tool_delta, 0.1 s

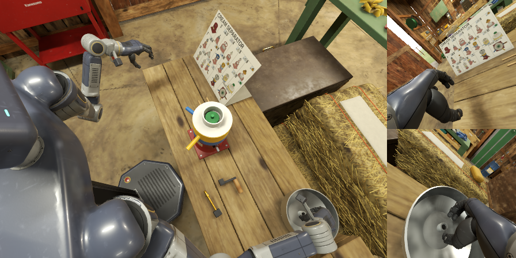R 460 798 -40, 0 100 -1, 96 0 29, 38, tips 15 20 125, 24 74 125, 7 73 125, -10 40 66, -21 39 59. L -245 646 643, 21 96 16, -77 26 -59, 60, tips 15 -9 124, 23 -84 126, 7 -84 125, -10 -40 66, -21 -39 59. Base. Camera 864, -1 92 40, 100 1 0

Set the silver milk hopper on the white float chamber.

R501499525500500500500t500500500i500500500m500500500l499500499 L500500500500500500501t500500500i500500500m500500500r500500500l500500499 B500500500
